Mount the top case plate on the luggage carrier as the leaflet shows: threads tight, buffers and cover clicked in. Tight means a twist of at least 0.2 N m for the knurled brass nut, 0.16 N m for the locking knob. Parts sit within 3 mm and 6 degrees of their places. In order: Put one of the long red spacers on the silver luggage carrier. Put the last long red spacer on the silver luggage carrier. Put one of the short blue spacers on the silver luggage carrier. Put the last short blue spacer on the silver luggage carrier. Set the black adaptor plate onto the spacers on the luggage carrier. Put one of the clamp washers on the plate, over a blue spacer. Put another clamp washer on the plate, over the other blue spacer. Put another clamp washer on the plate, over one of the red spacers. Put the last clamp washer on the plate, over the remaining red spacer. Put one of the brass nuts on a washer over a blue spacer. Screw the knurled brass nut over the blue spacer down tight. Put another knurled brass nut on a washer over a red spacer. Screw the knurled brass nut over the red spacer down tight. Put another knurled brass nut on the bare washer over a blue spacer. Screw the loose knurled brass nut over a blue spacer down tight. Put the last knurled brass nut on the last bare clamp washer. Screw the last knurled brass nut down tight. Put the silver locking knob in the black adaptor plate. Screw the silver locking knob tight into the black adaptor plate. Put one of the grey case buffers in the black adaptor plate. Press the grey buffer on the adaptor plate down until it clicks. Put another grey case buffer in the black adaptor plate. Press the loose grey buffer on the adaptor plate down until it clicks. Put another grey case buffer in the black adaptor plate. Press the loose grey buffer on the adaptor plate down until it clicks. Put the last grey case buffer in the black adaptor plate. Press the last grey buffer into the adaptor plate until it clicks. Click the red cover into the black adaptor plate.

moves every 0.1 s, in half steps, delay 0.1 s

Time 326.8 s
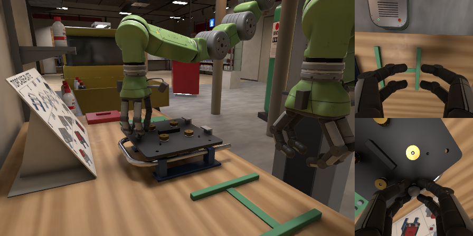C516 R473551403500600500498500400013t519485647i518515647m482514647r482486646e531492455 L561547347500600500547500412024t518520631i518480631m482480631r482520630e613511399

R502498502500382500500
R502498502500382500500
R502498502500382500500
R502498504500382500500
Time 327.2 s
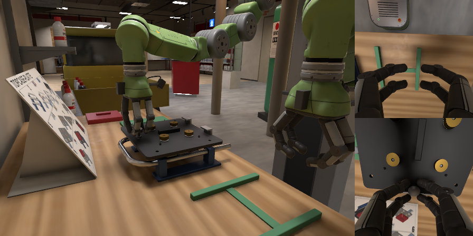C516 R473551403500600500574500433013t519485647i518515647m482514647r482486646e531491455 L561547347500600500547500412024t518520631i518480631m482480631r482520630e613511399

R502498504500382500500
R502498502500382500500
R502498502500382500500
R502500502500382500500
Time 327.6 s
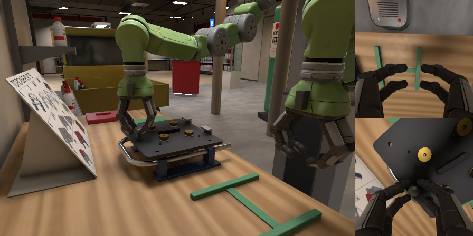C516 R473551403500600500599500512013t519485647i518515647m482514647r482486646e531489455 L561547347500600500547500412024t518520631i518480631m482480631r482520630e613511399

R502498502500382500500
R502498504500382500500
R502498504498382500500
R502498502498382500500
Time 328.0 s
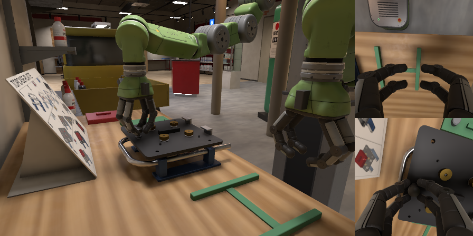C516 R473551403500600500556500583013t519485647i518515647m482514647r482486646e531487455 L561547347500600500547500412024t518520631i518480631m482480631r482520630e613511399

R502498502500382500500
R502498502500382500500
R502498502500380500500
R502498504500382500500
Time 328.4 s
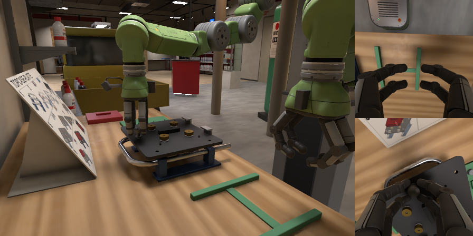C516 R473551403500600500474500597013t519485647i518515647m482514647r482486646e531484455 L561547347500600500547500412024t518520631i518480631m482480631r482520630e613511399

R502498504498382500500
R502498502498382500500
R502498502500408502500
R502498502500454502500
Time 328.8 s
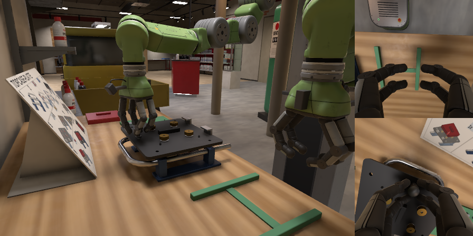C516 R473551403500600500415500553013t519485647i518515647m482514647r482486646e531482455 L561547347500600500547500412024t518520631i518480631m482480631r482520630e613511399

R502498502500486500500
hold
hold
R502498504500504500500t500505500i500495500m500495500r500504500
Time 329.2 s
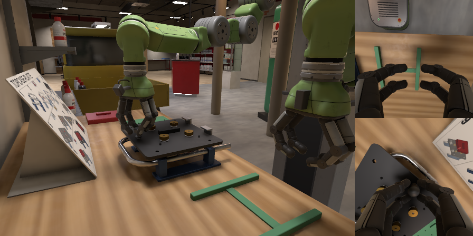C516 R473551403500600500406500533013t519485647i518515647m482514647r482486646e531482455 L561547347500600500547500412024t518520631i518480631m482480631r482520630e613511399

R502498504500508500500
R502498504500510500500t500505500i500494500m500495500r500504500
R502498502500520500500t500505500i500494500m500495500r500504500
R502498502498556500500t500505500i500494500m500495500r500504500
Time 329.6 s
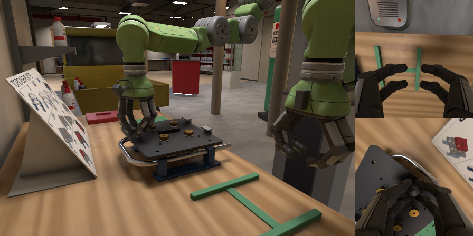C516 R473551403500600500408500539003t519491647i518509647m482509647r482489646e531482455 L561547347500600500547500412024t518520631i518480631m482480631r482520630e613511399

R502498502498594500500t500505500r500504501
R502500502500614500500m500499499r500504500
R502500502500618500500t499505498i500493497m500494497r500504498
R502498502500620500500t499510496i500486494m500486494r500510495
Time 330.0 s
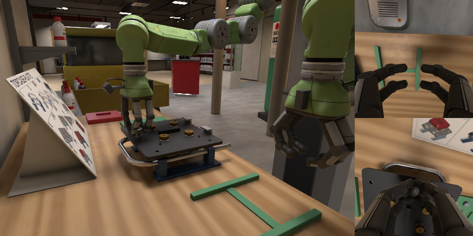C516 R473551403500600500452500588000t519494648i518507648m482508647r482494647e531485455 L561547347500600500547500412024t518520631i518480631m482480631r482520630e613511399

R502498502500620500500t500515493i500479489m500478490r500517491
R502498502500620500500t500516492i500478488m500478489r500518490
R500498502500620500500t500513493i500481490m500482491r500515492
R500498502500618500500t499512494i500482491m500483492r500514493
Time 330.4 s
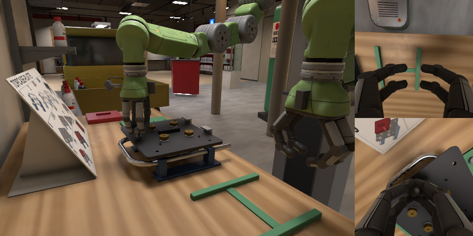C516 R473551403500600500536500593000t519495647i518506647m482505647r482495646e531488455 L561547347500600500547500412024t518520631i518480631m482480631r482520630e613511399

R500496502500618500500i500481490m500482491r500515492
R500496502500618500500t500513493i500480490m500481490r500516492
R500498502500620500500i500481490
R500498502500620500500
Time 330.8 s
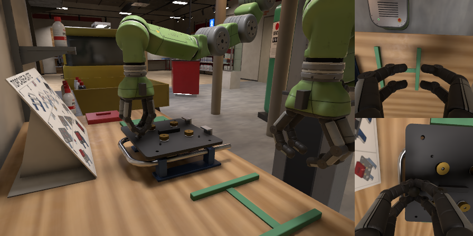C516 R474551403500600500590500544000t519495647i518506647m482505647r482495646e531490455 L561547347500600500547500412024t518520631i518480631m482480631r482520630e613511399

R500496504500620500500i500480489m500480490
R502496504500618500500t499514493i500479489r500517491
R502498504500618500500m500480489
R502498502500620500500
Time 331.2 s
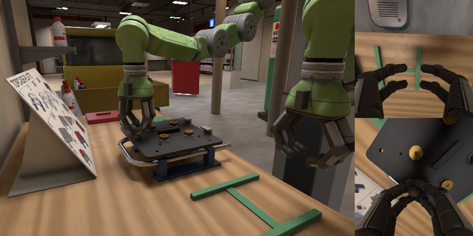C516 R473551403500600500587500450000t519495647i518506647m482505647r482495646e531492455 L561547347500600500547500412024t518520631i518480631m482480631r482520630e613511399

R502498502500620500500i500480489
R502498504500620500500m500480490
R500498504500618500500
R500498502500618500500
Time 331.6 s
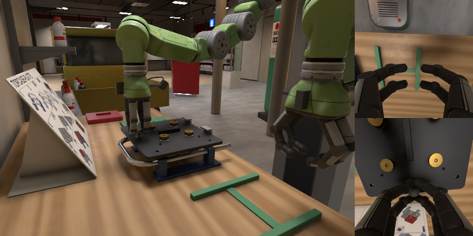C516 R473551403500600500529500404000t519495647i518506647m482505647r482495646e531493455 L561547347500600500547500412024t518520631i518480631m482480631r482520630e613511399

R502498502500618500500
R502498504500620500500
R500498504498620500500
R500498504498620500500t500513493
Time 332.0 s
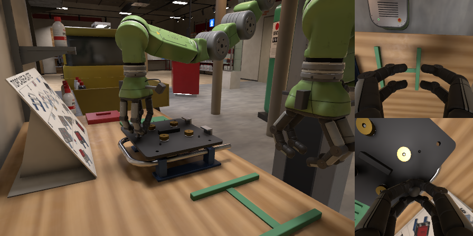C516 R473551403500600500446500416000t519495647i518506647m482505647r482495646e531493455 L561547347500600500547500412024t518520631i518480631m482480631r482520630e613511399

R502498504500612500500m500481490
R502498502500572500500t500514493
Ri500479489m500480489r500518491
Rt499513494i500482491m500482491r500515493
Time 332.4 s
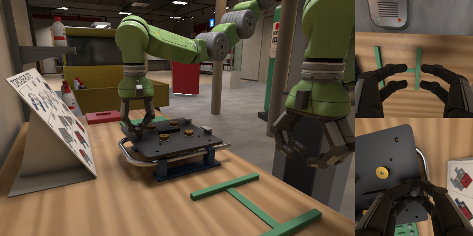C516 R473551403500600500404500473000t519495647i518505647m482505647r482495646e531494455 L561547347500600500547500412024t518520631i518480631m482480631r482520630e613511399

Rt499510495i500485493m500485493r500512494
Rm500486493
R502498504500498500500t500506496i500491495m500491495r500507496
R502498504500494500500t500497499i500501498m500501498r500498499
R502498504500492500500t500492500i500508500m500508500r500492501
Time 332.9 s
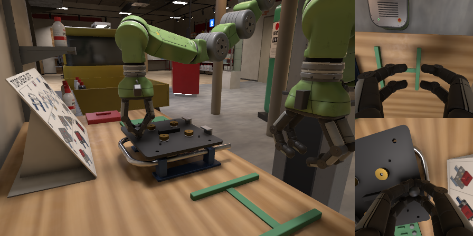C516 R473551403500600500403500474000t519494647i518506647m482505647r482494646e531494455 L561547347500600500547500412024t518520631i518480631m482480631r482520630e613511399

R502496502500484500500t500492500i500508500m500509500
R502496502500446500500i500508501m500508501r500494501
R502498502500406502500i500504500m500504500
R502500504500386502500m500501500
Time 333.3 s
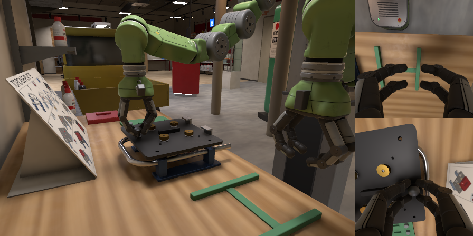C516 R473551403500600500415500448012t519486646i518514647m482514647r482487647e531494455 L561547347500600500547500412024t518520631i518480631m482480631r482520630e613511399

R502500504500382500500
R502498502500380500500
R502498502500380500500
R502498502500380500500
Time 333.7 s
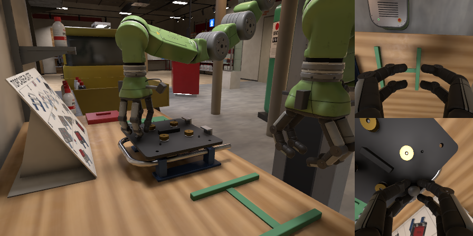C516 R473551403500600500473500404013t519486646i518515647m482514646r482486647e531493455 L561547347500600500547500412024t518520631i518480631m482480631r482520630e613511399

R502498504500382500500
R502498502500380500500
R502498502500380500500
R502498502500380500500
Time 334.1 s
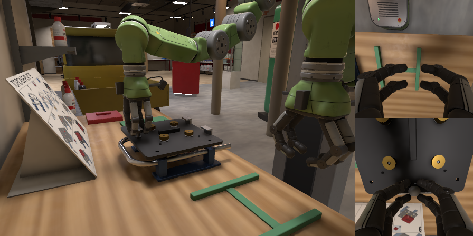C516 R473551403500600500556500417013t519486646i518515647m482514646r482486647e531492455 L561547347500600500547500412024t518520631i518480631m482480631r482520630e613511399

R502498504500382500500
R502498502500382502500
R502498502500380502500
R504498502500380500500
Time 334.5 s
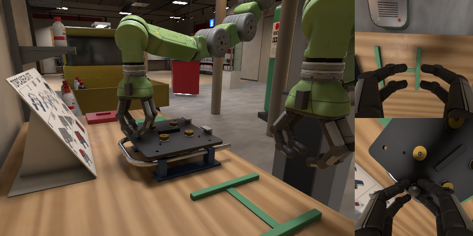C516 R473551403500600500599500488013t519486646i518515647m482514646r482486647e531491455 L561547347500600500547500412024t518520631i518480631m482480631r482520630e613511399

R502498502500380500500
R502500504500380500500
R502498504500380500500
R502498504500382500500
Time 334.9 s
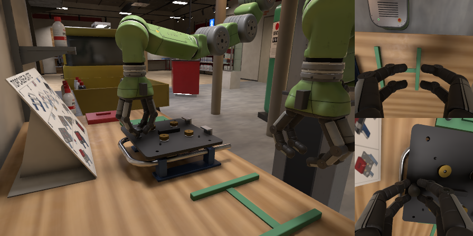C516 R473551403500600500573500568013t519486646i518515647m482514646r482486647e531489455 L561547347500600500547500412024t518520631i518480631m482480631r482520630e613511399

R502498502500382500500
R502498502500380500500
R502498502498380500500
R502498502498380500500
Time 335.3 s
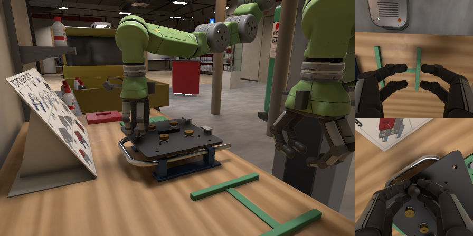C516 R473551403500600500485500599013t519486646i518515647m482514646r482486647e531486455 L561547347500600500547500412024t518520631i518480631m482480631r482520630e613511399

R502498502500380500500
R502498502500382502500
R502498504500390500500
R502498504500428500500
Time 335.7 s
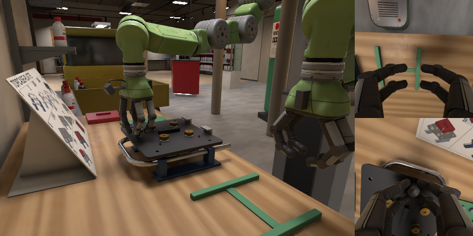C516 R473551403500600500421500562013t519486646i518515647m482514646r482486647e531484455 L561547347500600500547500412024t518520631i518480631m482480631r482520630e613511399

hold
hold
hold
R502498502498502500500t500505500i500495500m500495500r500505500
R504498502500506500500
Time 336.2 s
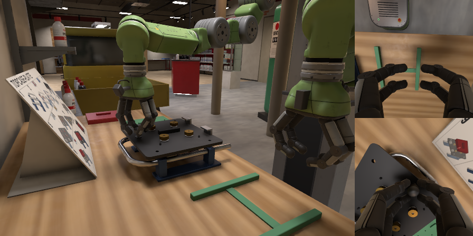C516 R473551403500600500406500534013t519486646i518515647m482514646r482486647e531483455 L561547347500600500547500412024t518520631i518480631m482480631r482520630e613511399

R502498502500510500500i500495500m500495500r500505500
R502498502500520500500t500505500i500495500m500495500r500505500
R502498504500556500500i500495500m500495500r500505500
R502500504500596500500t500505500i500495500m500495500r500505500
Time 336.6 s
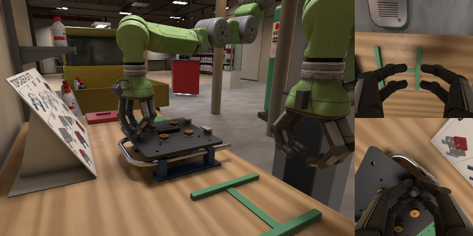C516 R473551403500600500411500546000t519492647i518509647m482508647r482491647e531484455 L561547347500600500547500412024t518520631i518480631m482480631r482520630e613511399

R502500502500614500500t500504499i500494498m500494498r500506498
R502500502500618500500t499509496i500487494m500486494r500514494
R502498502500618500500t499515493i500479489m500479489r500521489
R502498502500620500500t500515492m500478488r500521489
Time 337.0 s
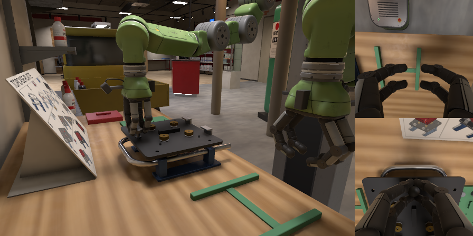C516 R473551403500600500462500592000t519494647i518506647m482507647r482495647e531486455 L561547347500600500547500412024t518520631i518480631m482480631r482520630e613511399

R502498502500620500500r500520489
R502498502500618502500
R502498504500620502500m500479489
R502498504500620500500
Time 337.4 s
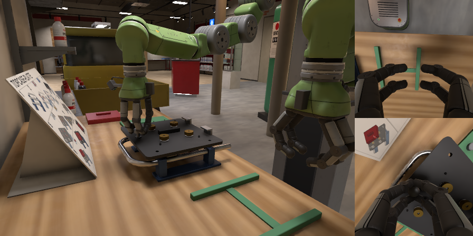C516 R473551403500600500545500589000t519495646i518505646m482506647r482496646e531489455 L561547347500600500547500412024t518520631i518480631m482480631r482520630e613511399

R500498502500620500500
R500498502500618500500
R502498504500618500500
R502498504500618500500
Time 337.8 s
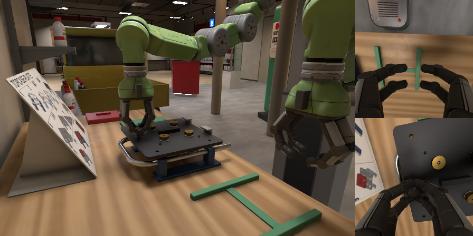C516 R473551403500600500599500513000t519495646i518505646m482506647r482496646e531491455 L561547347500600500547500412024t518520631i518480631m482480631r482520630e613511399

R500498502500620500500
R502498502500620500500
R502498504500620500500
R502498504500618500500
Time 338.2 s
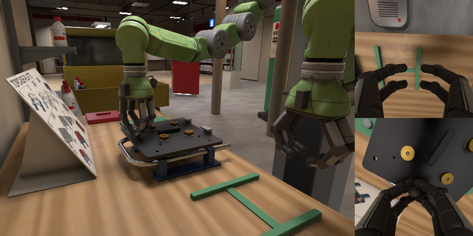C516 R473551403500600500574500433000t519495646i518505646m482506647r482496646e531492455 L561547347500600500547500412024t518520631i518480631m482480631r482520630e613511399

R502498504500618500500
R502498502500620500500
R502498502498620500500
R502498504498620500500
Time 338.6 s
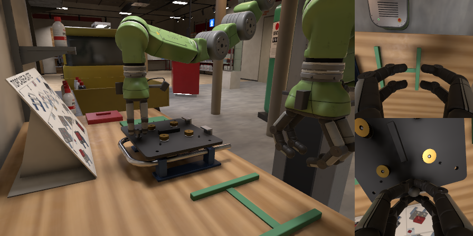C516 R473552403500600500508500400000t519495646i518505646m482506647r482496646e531493455 L561547347500600500547500412024t518520631i518480631m482480631r482520630e613511399

R502498504500620500500
R502498502500618500500
R502498502500618500500
R502498504500612500500
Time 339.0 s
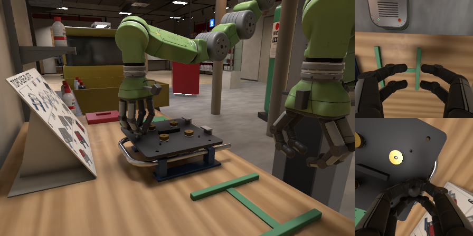C516 R473552403500600500423500437000t519495646i518505646m482506647r482496646e531494455 L561547347500600500547500412024t518520631i518480631m482480631r482520630e613511399

R502498504500572500500
R502498502500528500500
Rt499512494i500483491m500482491r500517491
Rt499510495i500486493m500485492r500514493
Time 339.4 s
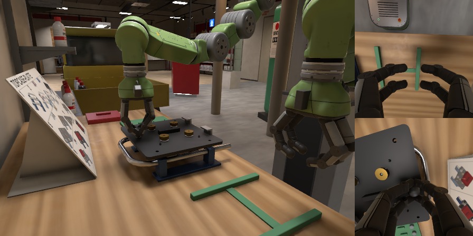C516 R473552403500600500403500475000t519495646i518505646m482506647r482496646e531494455 L561547347500600500547500412024t518520631i518480631m482480631r482520630e613511399

hold
R502498504500498500500t500505497i500491495m500490495r500508495
R502498504500494500500t500497499i500501498m500500498r500498498
R502498502500492500500t500492500i500508500m500507500r500491500
R502496502500484502500i500509501m500508500r500491501
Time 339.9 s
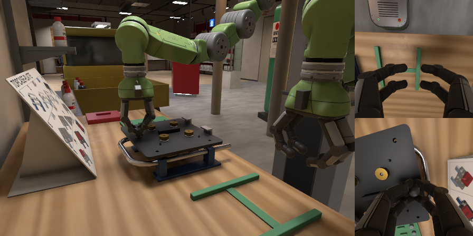C516 R473552403500600500404500472000t519492646i518506645m482507646r482494646e531494455 L561547347500600500547500412024t518520631i518480631m482480631r482520630e613511399

R502496504500446502500i500509502r500492502
R502498504500406500500i500504501r500496501
R502498502500386498500m500501500
R502498502500382500500
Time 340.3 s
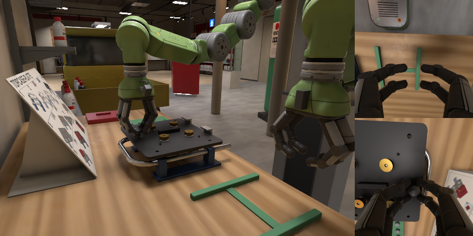C516 R473551403500600500420500439012t519486646i518514647m482514646r482486647e531494455 L561547347500600500547500412024t518520631i518480631m482480631r482520630e613511399

R502500502500380500500
R502500502500380500500
R502496502500380500500
R502498504500380500500
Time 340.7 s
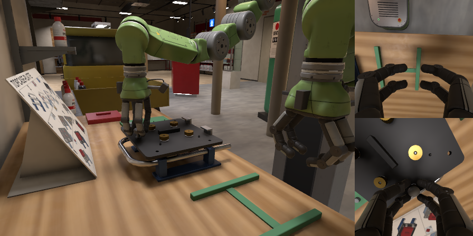C516 R473552403500600500494500400012t519486646i518515647m482514646r482485647e531493455 L561547347500600500547500412024t518520631i518480631m482480631r482520630e613511399

R502498504500380500500
R502500504500380500500
R502498502500380500500
R502498502500380500500
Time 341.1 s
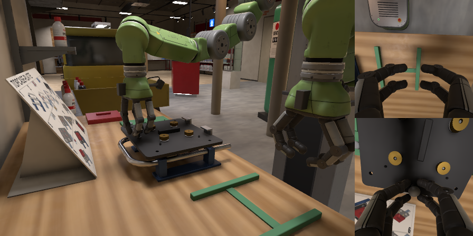C516 R473552403500600500572500431012t519486646i518515647m482514646r482485647e531492455 L561547347500600500547500412024t518520631i518480631m482480631r482520630e613511399

R502498502500382500500
R502498502500382500500
R502498502500380500500
R502498502500380500500
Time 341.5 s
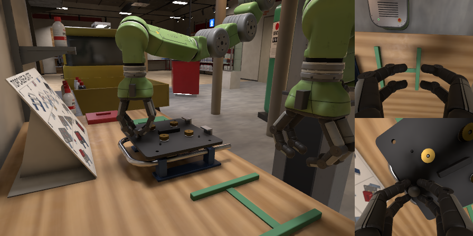C516 R473552403500600500598500521012t519486646i518515647m482514646r482485647e531490455 L561547347500600500547500412024t518520631i518480631m482480631r482520630e613511399

R502498502500380500500
R502498502498380500500
R502498502498380500500
R502498504500382502500
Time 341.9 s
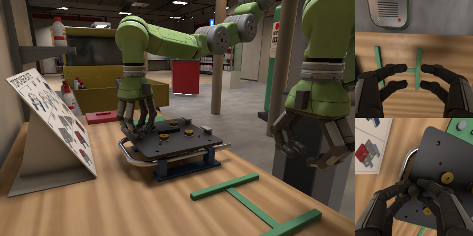C516 R473551403500600500556500583012t519486646i518515647m482514646r482485647e531488455 L561547347500600500547500412024t518520631i518480631m482480631r482520630e613511399

R502498504500382502500
R502498504500380500500
R502498502500380500500
R502498502500380500500
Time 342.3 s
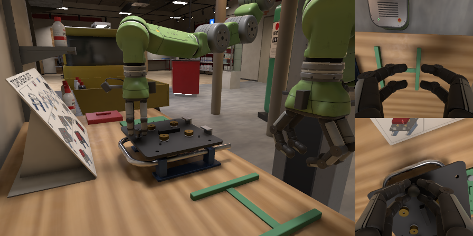C516 R473552403500600500464500593012t519486646i518515647m482514646r482485647e531486455 L561547347500600500547500412024t518520631i518480631m482480631r482520630e613511399

R502498502500380500500
R502498504500388500500
R502498502500430500500
R502498502500474500500
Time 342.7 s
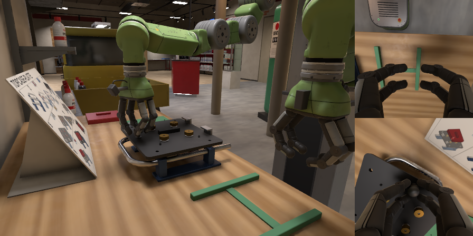C516 R473552403500600500407500538012t519486646i518515647m482514646r482485647e531484455 L561547347500600500547500412024t518520631i518480631m482480631r482520630e613511399

R502496502
hold
hold
R502498502498502500500t500503500i500497499m500498500r500504499
R502498502498506500500t500505500i500494499m500495500r500506499
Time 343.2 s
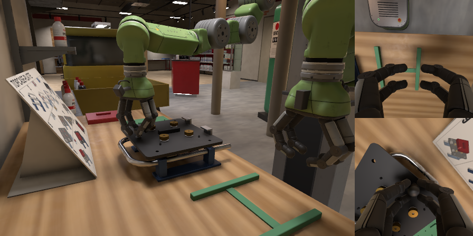C516 R473551403500600500406500534012t519486646i518514647m482514646r482485647e531484455 L561547347500600500547500412024t518520631i518480631m482480631r482520630e613511399

R502500504500510500500i500495500
R502500504500520500500t500505500i500496500m500495500r500505500
R502498502500556500500t500505500i500496500m500495500r500504500
R502498502500594500500i500495500m500495500r500504500
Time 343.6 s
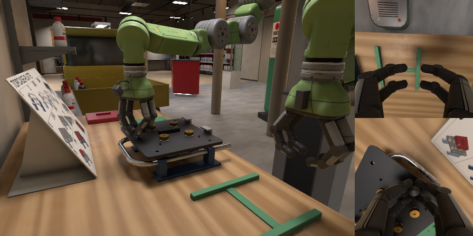C516 R473552403500600500409500541002t519491647i518510647m482510646r482491646e531484455 L561547347500600500547500412024t518520631i518480631m482480631r482520630e613511399

R502498502500614500500i500495500m500495500r500504500
R500498502500620500500t500506497i500493497m500492496r500507497
R500498502500620500500t499512495i500485493m500484492r500515493
R502498502500620500500t499516492i500480489m500479488r500520489
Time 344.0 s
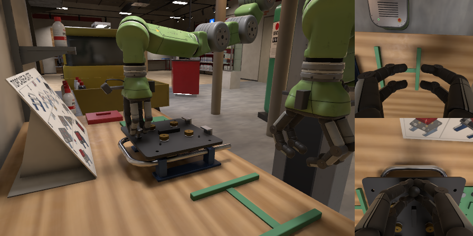C516 R473552403500600500462500592000t519493647i518506647m482507647r482494647e531486455 L561547347500600500547500412024t518520631i518480631m482480631r482520630e613511399

R502498502500618500500
R502498502500618500500
R502498504500620500500
R502498504500620500500
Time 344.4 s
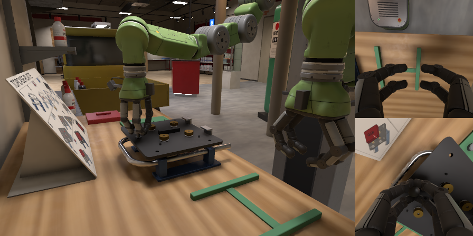C516 R473552403500600500545500589000t519495647i518506646m482506646r482496646e531489455 L561547347500600500547500412024t518520631i518480631m482480631r482520630e613511399

R502498504500620500500
R502498502500620500500
R502498502500618500500
R502498502500618500500
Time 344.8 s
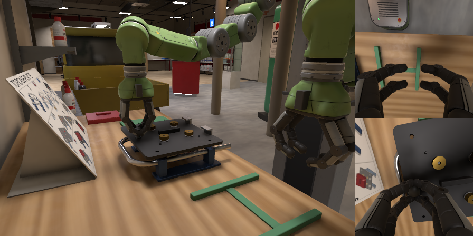C516 R473552403500600500597500524000t519495647i518506646m482506646r482496646e531491455 L561547347500600500547500412024t518520631i518480631m482480631r482520630e613511399

R502498502500618500500
R502498502500620500500
R502498502500620500500
R502498502500620500500
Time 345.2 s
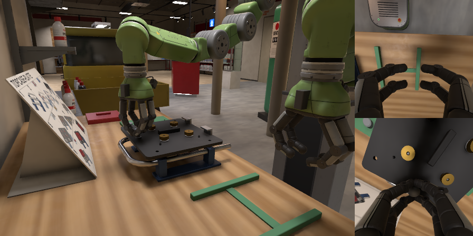C516 R473552403500600500575500433000t519495647i518506646m482506646r482496646e531492455 L561547347500600500547500412024t518520631i518480631m482480631r482520630e613511399

R502498502500620500500
R502498502498620500500
R502498502498618500500
R502498502500618500500
